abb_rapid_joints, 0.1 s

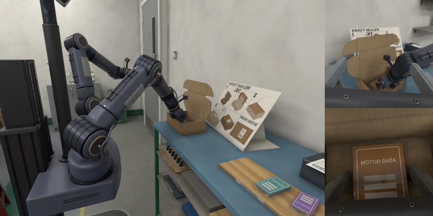R joints -35 62 6 73 -58 47 74, 584 124 22, 52 0 -86, 0 -100 0, 105. L joints 33 -7 -12 114 75 77 58, 411 318 302, 76 -64 -7, -64 -77 -2, 110. Torso joints 407. Base. Camera 104 -805 406, 33 91 -26, 94 -35 0
T_ROB_R: MoveAbsJ [-35.3,62.0,5.7,72.5,-58.5,46.5,74.3], vmax, fine, tool0;
T_ROB_R: g_MoveTo 105.5;
T_ROB_L: MoveAbsJ [33.0,-6.6,-12.1,114.3,75.0,77.3,57.9], vmax, fine, tool0;
T_ROB_L: g_MoveTo 110.0;
Set_torso [406.7];
Set_base [0.0,0.0,0.0];

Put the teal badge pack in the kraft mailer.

T_ROB_R: MoveAbsJ [-35.4,60.8,6.2,72.4,-57.8,47.7,73.2], vmax, fine, tool0;
